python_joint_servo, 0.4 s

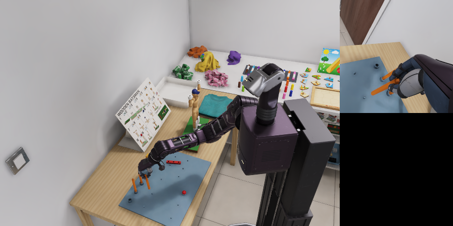R joints 18 29 -24 95 16 -67 28, 525 -204 152, 1 0 -100, 100 -4 1, 3, tips 13 32 104, 20 48 105, 4 46 105, -9 35 47, -18 35 43. Torso joints 792. Base. Camera 392 758 1335, -1 -77 -63, -99 8 -8
arm.servo_j([0.314, 0.501, -0.414, 1.661, 0.284, -1.162, 0.492])
arm.gripper.move(0.003)
arm.move_thumb(0.013, 0.032, 0.104)
arm.move_index(0.020, 0.048, 0.105)
arm.move_middle(0.004, 0.046, 0.105)
arm.move_ring(-0.009, 0.035, 0.047)
arm.move_little(-0.018, 0.035, 0.043)
torso.move(0.792)
base.move(0.000, 0.000, 0.000)

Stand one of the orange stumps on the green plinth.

arm.servo_j([0.023, 0.754, -0.254, 1.901, 0.408, -1.099, 0.546])
arm.gripper.move(0.000)
arm.move_thumb(0.014, 0.044, 0.099)
arm.move_index(0.018, 0.040, 0.102)
arm.move_middle(0.004, 0.039, 0.102)
arm.move_ring(-0.009, 0.036, 0.047)
